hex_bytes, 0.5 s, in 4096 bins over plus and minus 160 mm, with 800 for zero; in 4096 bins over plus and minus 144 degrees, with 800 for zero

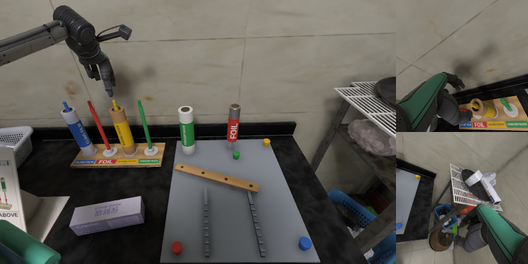R 419 226 123, 0 100 0, 52 0 85, 11, tips 14 28 124, 15 65 125, 7 44 74, -10 41 66, -22 39 60. L -291 265 581, 0 100 0, 32 0 -95, 56, tips 15 -11 124, 24 -83 125, 6 -82 126, -10 -40 66, -21 -39 60. Base. Head 23 34. Camera 1358, -2 62 79, 100 3 0

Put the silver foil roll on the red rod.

800800800800800800E16800800800800800800800800800800800800800800800DD698B825801802899693800800800800800800800800800800800800800800800800800800800800
